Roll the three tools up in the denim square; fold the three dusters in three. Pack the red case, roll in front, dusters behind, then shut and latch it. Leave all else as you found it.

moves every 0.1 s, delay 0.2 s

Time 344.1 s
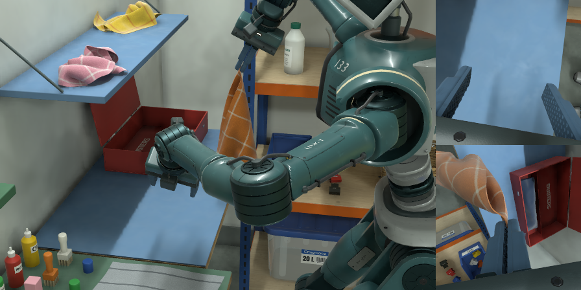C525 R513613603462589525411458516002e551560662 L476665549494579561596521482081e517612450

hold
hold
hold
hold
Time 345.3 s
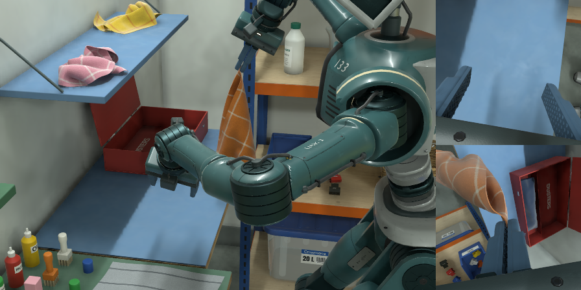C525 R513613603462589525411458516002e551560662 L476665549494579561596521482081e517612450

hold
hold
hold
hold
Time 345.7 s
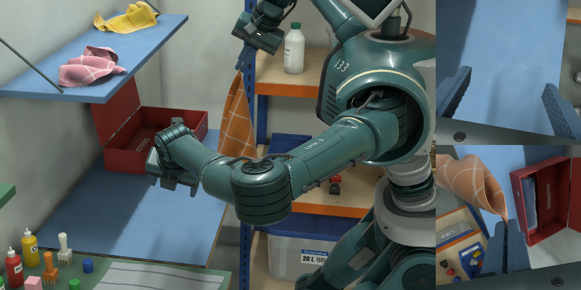C525 R513613603462589525411458516002e551560662 L476665549494579561596521482081e517612450

hold
hold
hold
R501501500500495500500 L504499503501505498500
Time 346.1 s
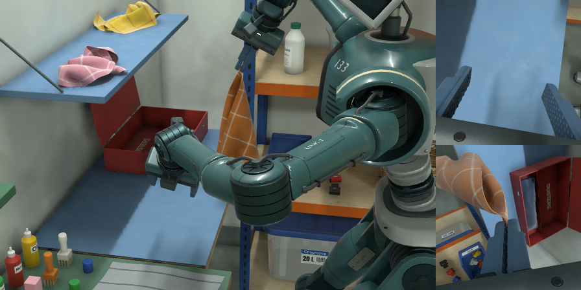C525 R513613603462589525411458516002e551560662 L476665549494579561596521482081e517612450

R502502500500489500500 L508499507502509496500
R502503500500487500500 L509499509503511495500
R501502500500488500500 L510498509503511495500
R502502499499488499500 L510499509503511495500
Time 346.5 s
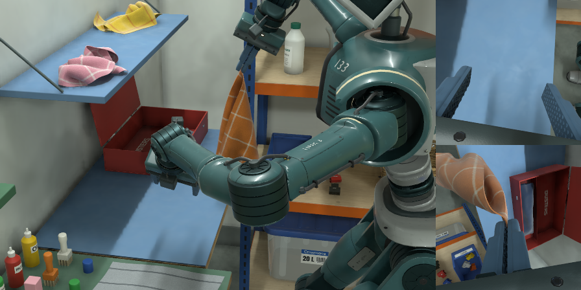C525 R514613603459589521410457507002e552562664 L479665550502578563595518474081e516613451

R502502499500487499500 L511499510503511495500
R502502500500487500500 L512499511503511495500e492503511
R502502500500488500500 L512499511503511495497
R502502500500487500500 L512499511502510495500
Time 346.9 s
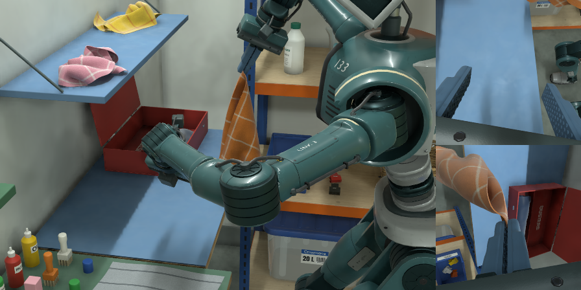C525 R514614602457589513410458489002e553565668 L483664555519574565590512459081e513616455

R502502499500487500500 L513500512502510495494
R502502499500487500500 L514500513502510495500
R502502499500487500500 L515499514501510494500
R502502500500487499500e509507509 L516499514501510494500
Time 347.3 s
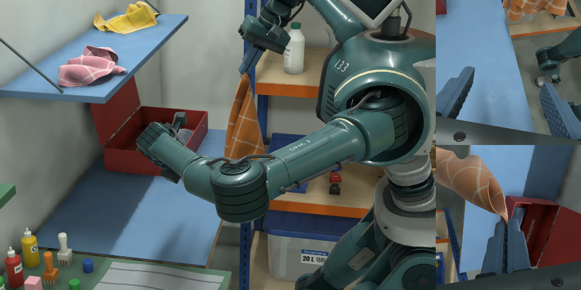C525 R515615602455589504414458472002e556569672 L489664560535569563584507446075e509618461

R503502500500487500500 L516499515502509495495
R503502499500487500500 L517499515502509495500
R502502499500488500500 L517499515501509495500
R501501500500493500500 L510500509500506497500
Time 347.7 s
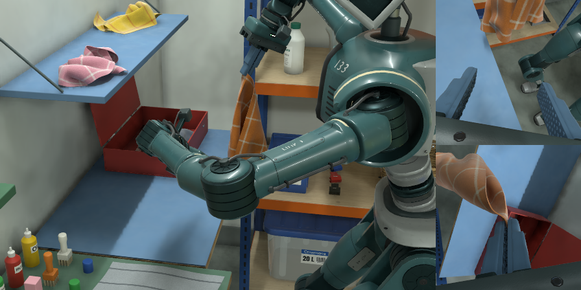C525 R517616602455589495421458455002e559573677 L496663566550564559575502434070e506620468

L503500503
L500500500
hold
hold
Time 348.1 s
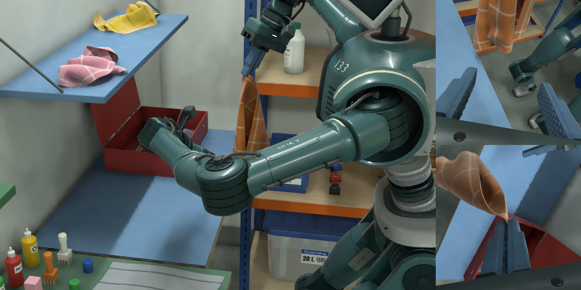C525 R517617602456589491425458449002e561575679 L500663570556562555570500429070e504622473

hold
hold
hold
hold
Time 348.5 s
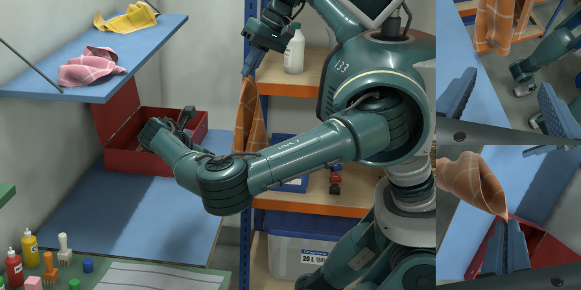C525 R517617602456589491425458449002e560575679 L500663570556562555570500429070e504622473

hold
hold
hold
hold
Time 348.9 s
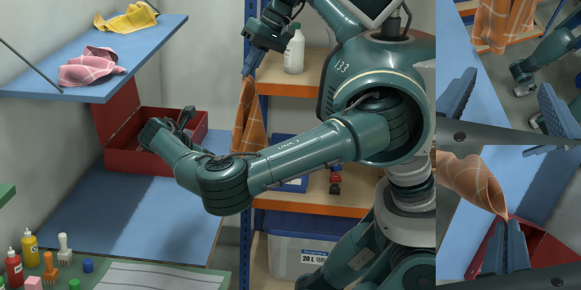C525 R517617602456589491425458449002e560575679 L499663570556562555570500429070e504622473

hold
hold
hold
hold
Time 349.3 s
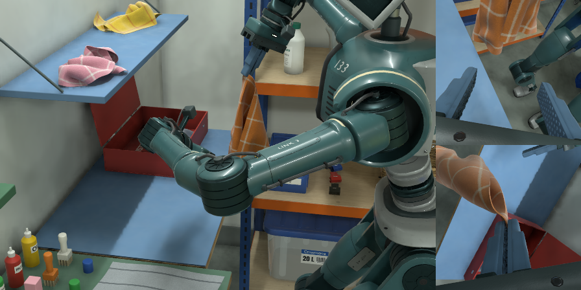C525 R517617602456589491425458449002e560575679 L499663570556562555570500429070e504622473

hold
hold
hold
hold
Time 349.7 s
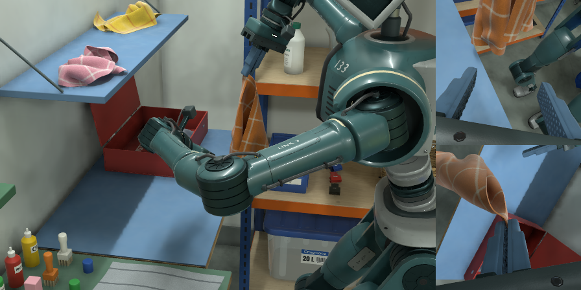C525 R517617602456589491425458449002e560575679 L499663570556562555570500429070e504622473

hold
hold
hold
hold
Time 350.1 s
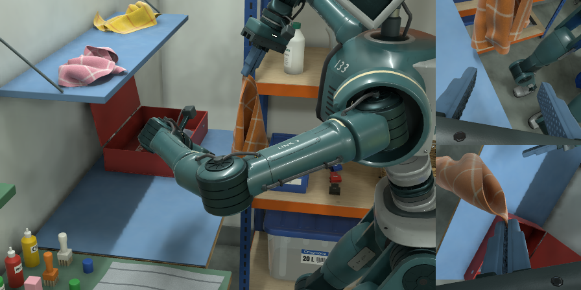C525 R517617602456589491425458449002e560575679 L499663570556562555570500429070e504622473

hold
hold
hold
hold
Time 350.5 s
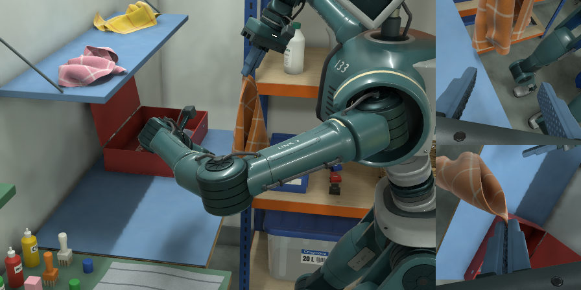C525 R517617602456589491425458449002e560575679 L499663570556562555570500429070e504622473

hold
hold
hold
hold
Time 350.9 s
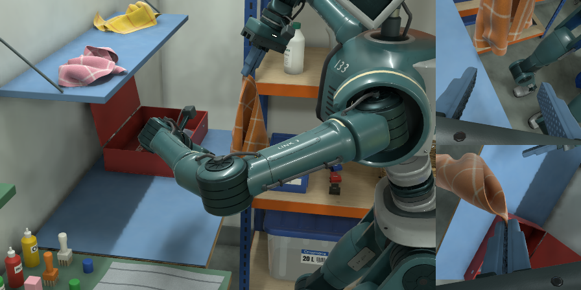C525 R517617602456589491425458449002e560575679 L499663570556562555570500429070e504622473

hold
hold
hold
hold
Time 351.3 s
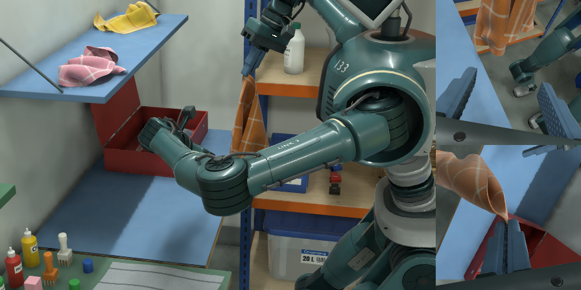C525 R517617602456589491425458449002e560575679 L499663570556562555570500429070e504622473

hold
hold
hold
hold
hold
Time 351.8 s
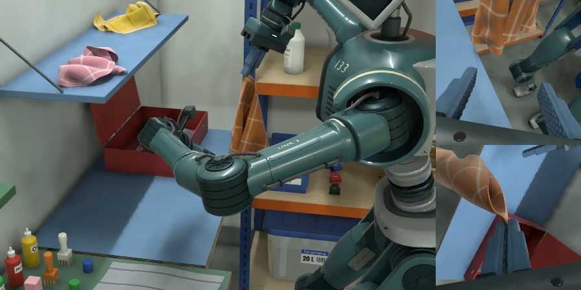C525 R517617602456589491425458449002e560575679 L499663570556562555570500429070e504622473

hold
hold
hold
hold
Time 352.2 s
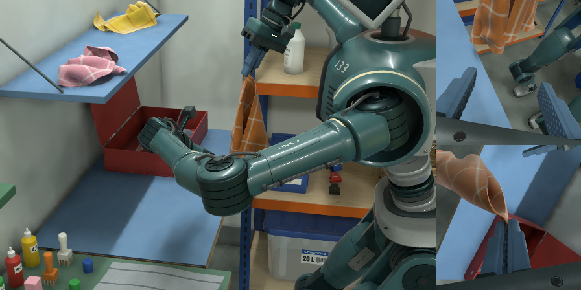C525 R517617602456589491425458449002e560575679 L499663570556562555570500429070e504622473

hold
hold
hold
hold
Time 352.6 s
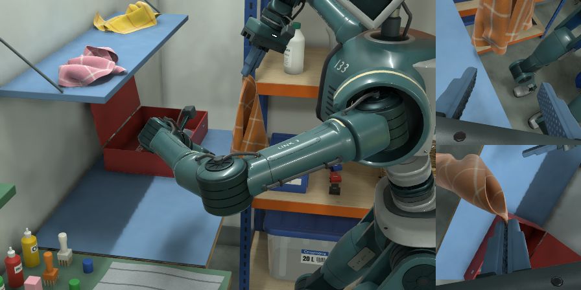C525 R517617602456589491425458449002e560575679 L499663570556562555570500429070e504622473

hold
hold
hold
hold
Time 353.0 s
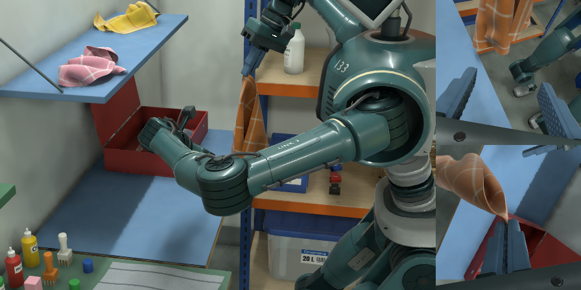C525 R517617602456589491425458449002e560575679 L499663570556562555570500429070e504622473

hold
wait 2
L508490502501496499494
L515480505502493499487e504491487
L518477507501492499500e504488486
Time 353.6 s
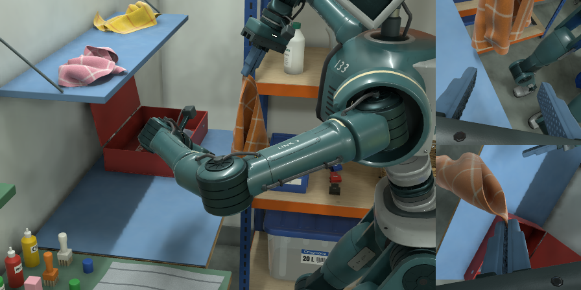C525 R517617602456589491425458449002e560575679 L500663570556562556571500429069e504622473

L517479508501492499493e503490490
L516480509502492498500e503491491
L516480510502492498494e502490493
L516480512501492499500e501492495
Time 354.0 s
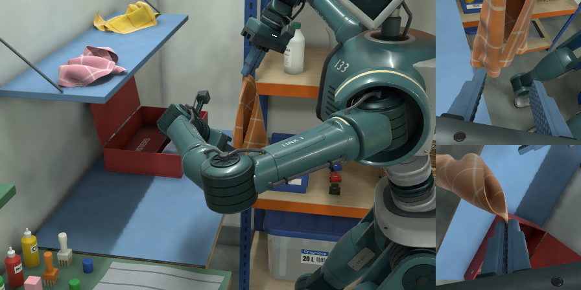C525 R517617602456589491425458449002e560575679 L507653573549560563579500439050e505618468

L515481513501492499493e499490500
L514482515502492499500e498489502
L515483517502493499494
L515484519502493499500
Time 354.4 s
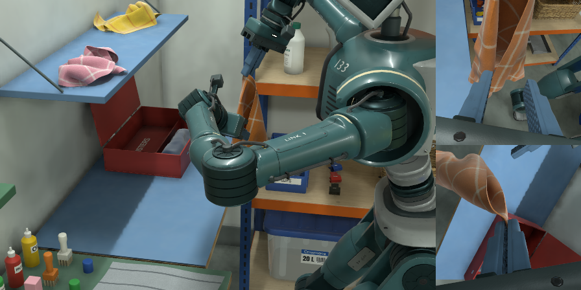C525 R517617602456589491425458449002e560575679 L514645579542558570586500449036e505613466

L513485518501493499500
L508491511
L502497503501499500500
L500500500
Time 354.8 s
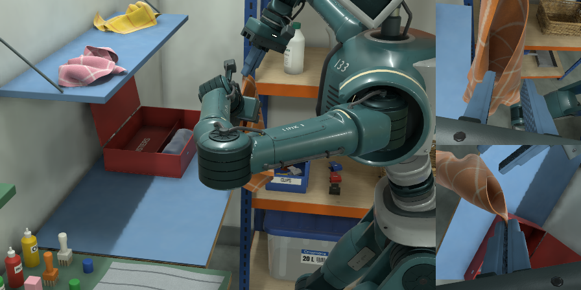C525 R517617602456589491425458449002e560575679 L520638586535556575591500458030e503608470

L500500500
hold
hold
hold
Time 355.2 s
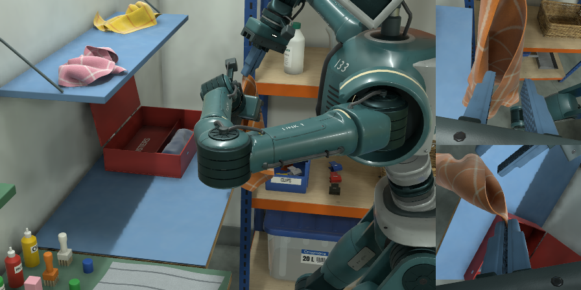C525 R517617602456589491425458449002e560575679 L520638587535555576591500458030e503608470

hold
hold
hold
hold
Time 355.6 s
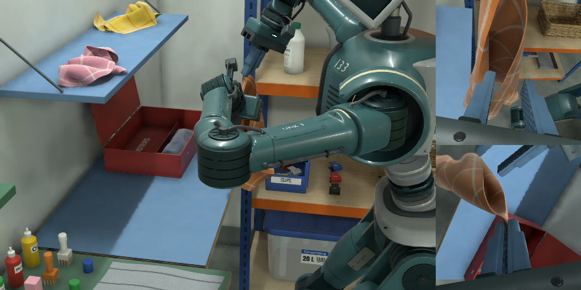C525 R517617602456589491425458449002e560575679 L520638587535555576591500458030e503608470

L505504504500504500500
L509508508499508500500
L507509510500510500500
L505508509500510500497
R500500500 L503508506500511500500
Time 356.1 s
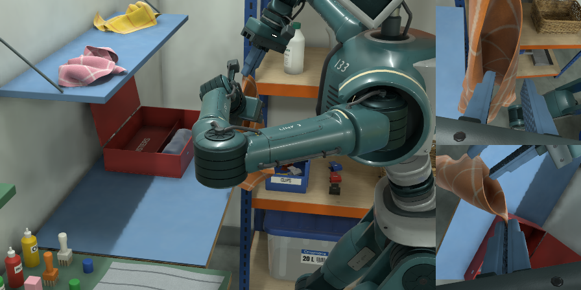C525 R517617602456589491425458449002e560575679 L523640589541556572587500451030e502609473

L502508504500511500500
L501510502500511500500
L500513500500511500500
L499515499500511500500
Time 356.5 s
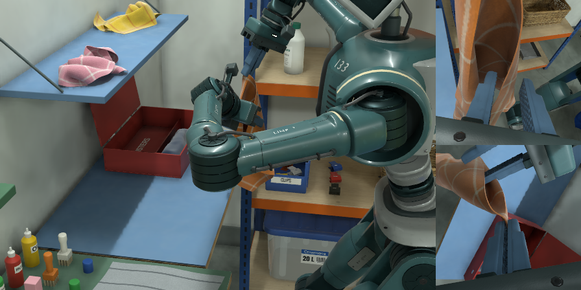C525 R517617602456589491425458449002e560575679 L524643592552555565578500437027e500615480

L498516498500512501500
L498517498500512501500
L497517498499511500500
L497517498499511500500
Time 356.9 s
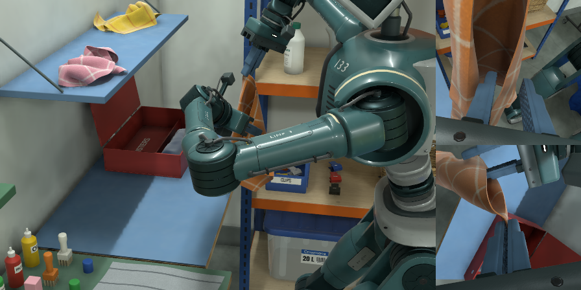C525 R517617602456589491425458449002e560575679 L523650591563556555565500424027e499620486

L497517498500511500500
L498517499500509500500
L498516499500506500500
L498516498500505501500
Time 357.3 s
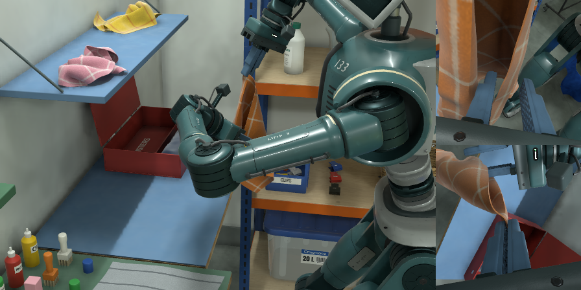C525 R517617602456589491425458449002e560575679 L522658590571555543552500415027e499624492

L497516498499505501500
L498515498499506500500
L498515498500506500500
L498516498500506500500e500502509
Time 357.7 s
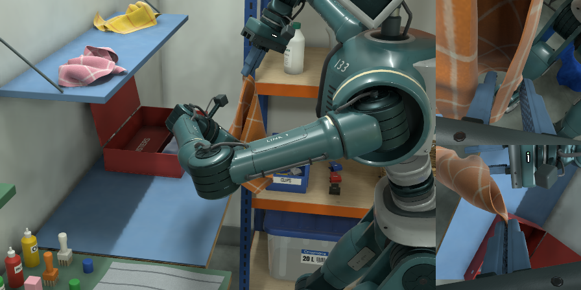C525 R517617602456589491425458449002e560575679 L521665589575556536543500410027e499628497

L498515498500505500500e500502508
L499508499
hold
hold
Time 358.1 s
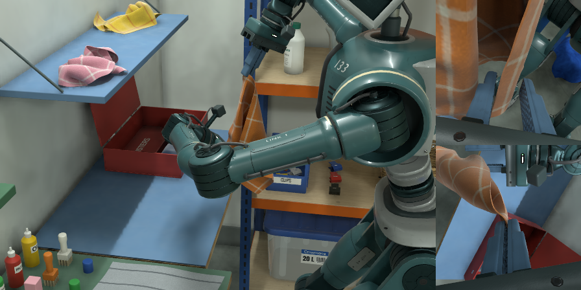C525 R517617602456589491425458449002e561575679 L520671589577555531537500407027e500630500

hold
hold
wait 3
L496503499501502497497
L493505499502503493500
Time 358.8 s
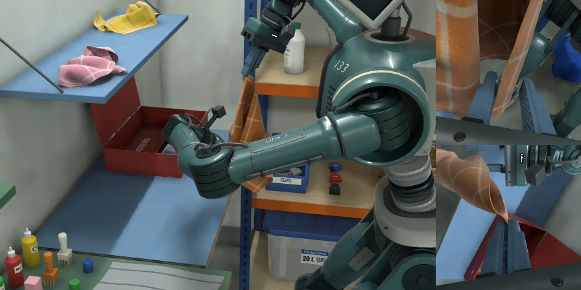C525 R517617602456589491425458449002e561575679 L520671588577556531537500407027e499630500

L492505500503503491500
L493505499503503491500
L493505499503503492500
L493504499503503492500
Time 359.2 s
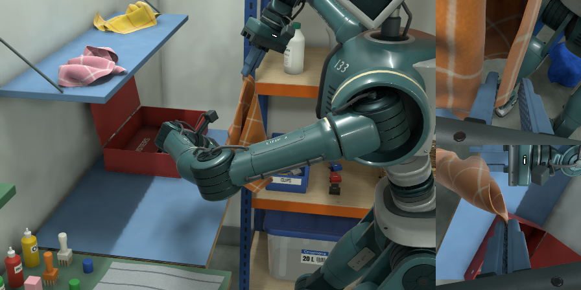C525 R517617602456589491425458449002e561575679 L518672588583548530534500406024e501633504

hold
L499501500
L500501500500500500500
hold
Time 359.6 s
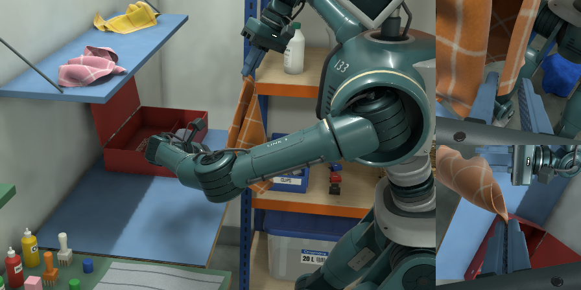C525 R517617602456589491425458449002e561575679 L515674588588537528530500405024e502636508

hold
hold
hold
hold
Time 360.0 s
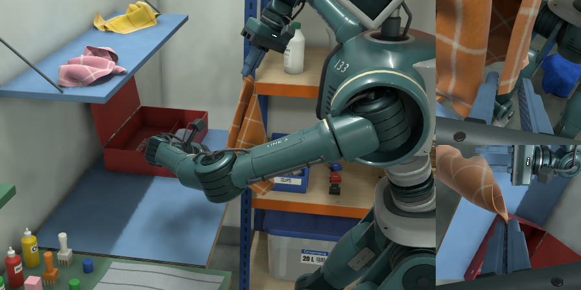C525 R517617602456589491425458449002e561575679 L515674588588537528530500405024e502636508

hold
hold
hold
hold
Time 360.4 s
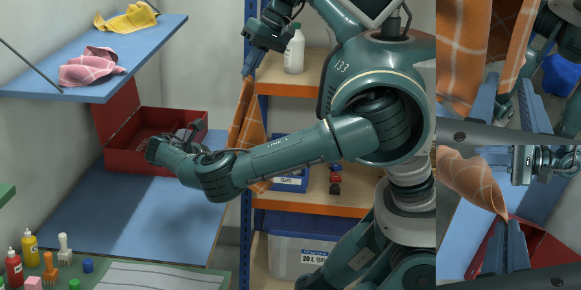C525 R517617602456589491425458449002e561575679 L515674588588537528530500405024e502636508

hold
hold
hold
hold
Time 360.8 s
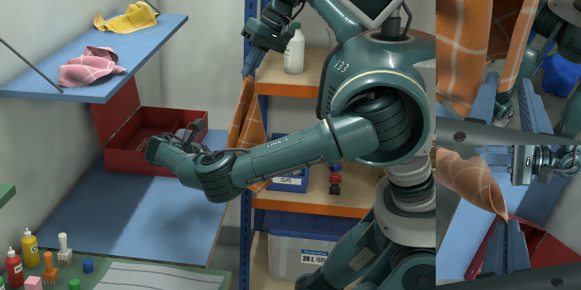C525 R517617602456589491425458449002e561575679 L515674588588537528530500405024e502636508

hold
hold
hold
hold
hold
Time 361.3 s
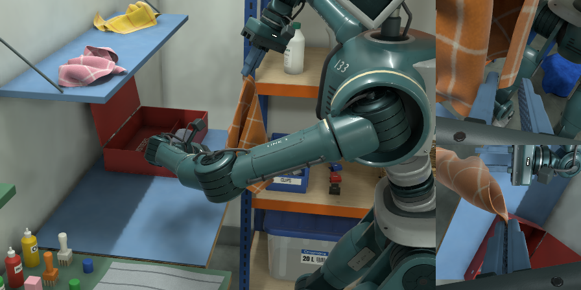C525 R517617602456589491425458449002e561575679 L515674588588537528530500405024e502636508

hold
hold
hold
hold
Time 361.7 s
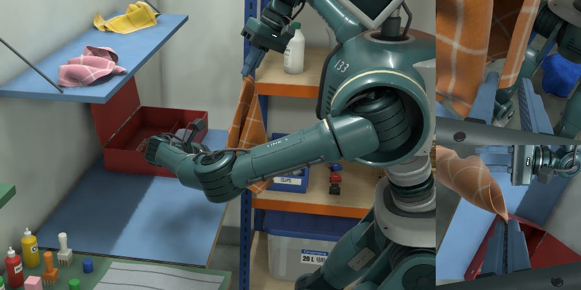C525 R517617602456589491425458449002e561575679 L515674588588537528530500405024e502636508

hold
hold
hold
hold
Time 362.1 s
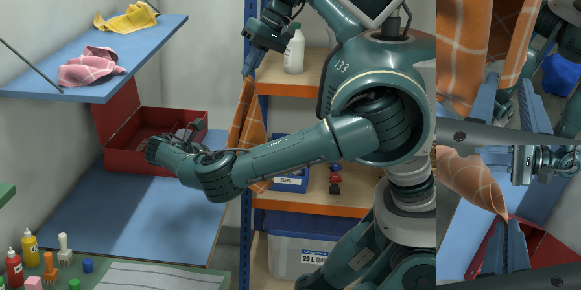C525 R517617602456589491425458449002e561575679 L515674588588537528530500405024e502636508

hold
L502500500500504500500
L504500501500508500500
L505501502500509500500
L505501501500509500500
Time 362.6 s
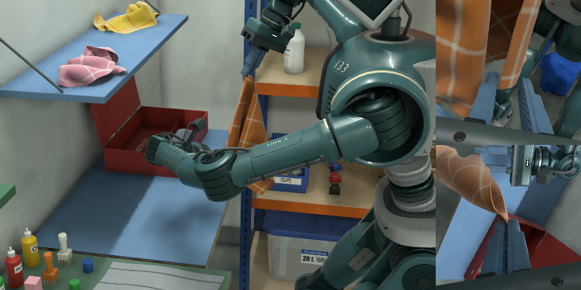C525 R517617602456589491425458449002e561575679 L516674588589537525526500404024e502636510

L503501500
hold
hold
hold
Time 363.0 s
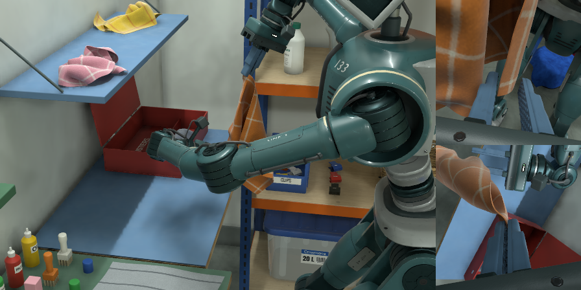C525 R517617602456589491425458449002e561575679 L517675588591537516517500401024e503636516

hold
L500500500500500500476
hold
hold
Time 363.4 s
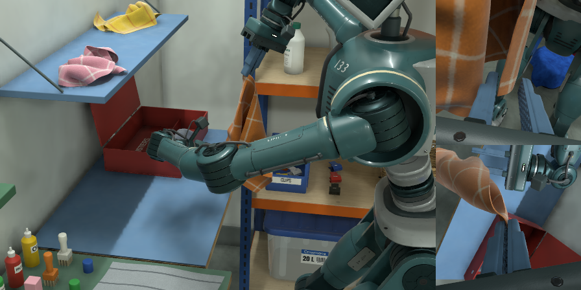C525 R517617602456589491425458449002e561575679 L517675588591537516517500401024e503636516

hold
hold
hold
hold
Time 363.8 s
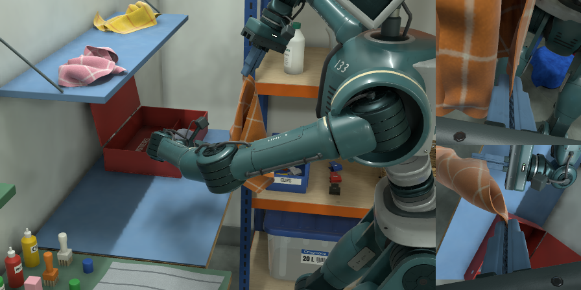C525 R517617602456589491425458449002e561575679 L517675588591537516517500401002e503636516

hold
hold
hold
hold
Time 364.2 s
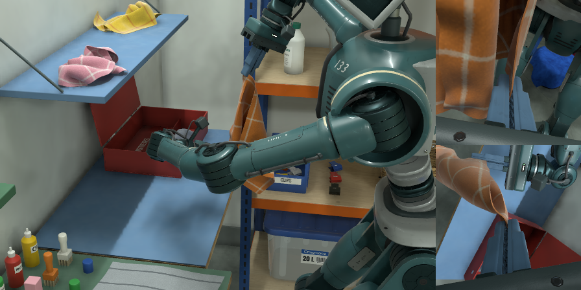C525 R517617602456589491425458449002e561575679 L517675588591537516517500401002e503636516

hold
hold
hold
hold
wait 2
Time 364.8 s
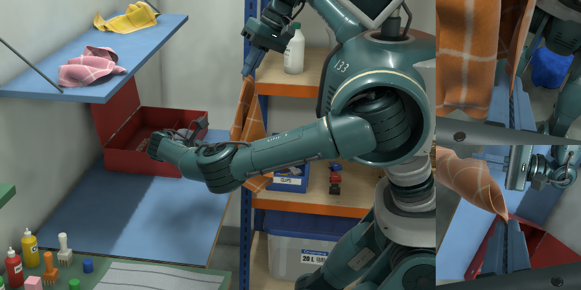C525 R517617602456589491425458449002e561575679 L517675588591537516517500401002e503636516

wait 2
R500502501500502498500 L498500493498495503500
R500505501501505496500 L496500485496490506500
R500506500502506495500 L495499482496488507500
R500506501502506496500 L495498482496487507500
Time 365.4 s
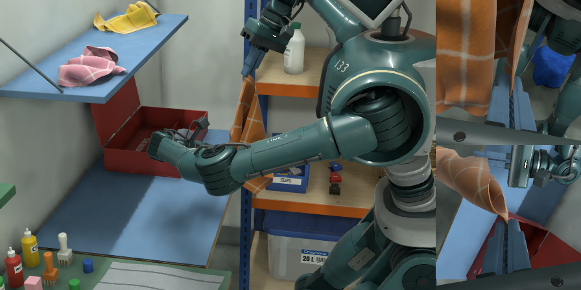C525 R517617602457590492423459451002e560575679 L517675586589541519522499402002e502636513

R500507502501507496500 L495497483496487507500
R500507501501507495500 L495497484496488507500
R500507501501506495500 L495496484497488507500
R500507501502506496500 L495495484497487507500
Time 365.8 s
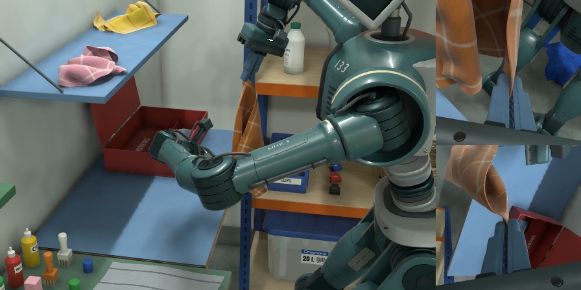C525 R517620603463593498416466458002e557574676 L515674578579552533541496409002e501632495

R500507501502507496500 L495495484496487507500
R499507501501507495500 L496495484495488506500
R499508501500507494500 L496495484494488505500e504482476
R500508501500507494500 L496494484492489505500e504480478
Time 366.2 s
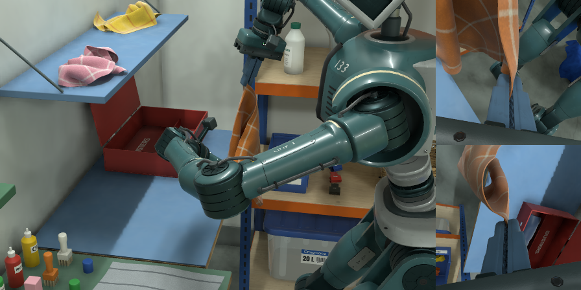C525 R517623603470595504410473466002e554573673 L513672571565562543558496419002e503627480

R500508501500508493500 L496493483491489505500
R499508501499508493500 L497492483490489504500
R498508501499508493500 L497491483490489504500
R498509500500508493500 L497490484491489504500
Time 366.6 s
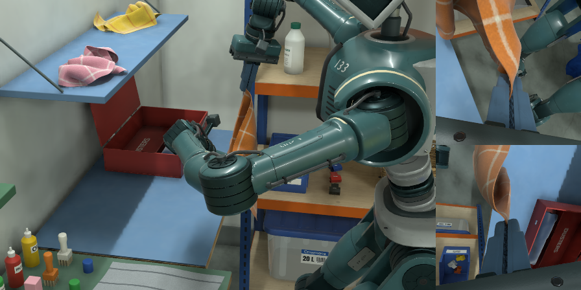C525 R516627603480598506404482477002e550574671 L511669564552572545572492431002e505620469

R499509500500508493500 L497489484491489504500
R499509500499508493500 L497488484490489504500
R498510500499508493500 L497487485490489504500
R498510500499508493500e494502496 L497485486490489504500
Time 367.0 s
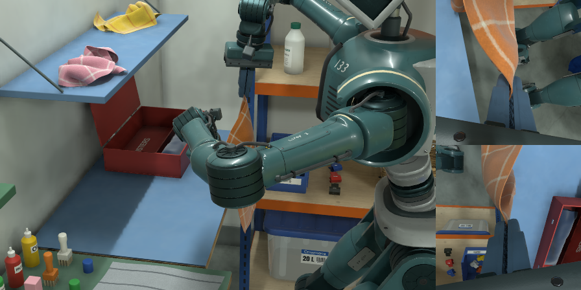C525 R516631604493599507401494490002e547576669 L510664556539583541584487447002e508610461

R499511499499508492500 L497484485488490502500
R500512499499509491500 L497482485486491501500
R499512499498509490500 L497479486485492500500
R499513499498509489500 L497475486484492500500
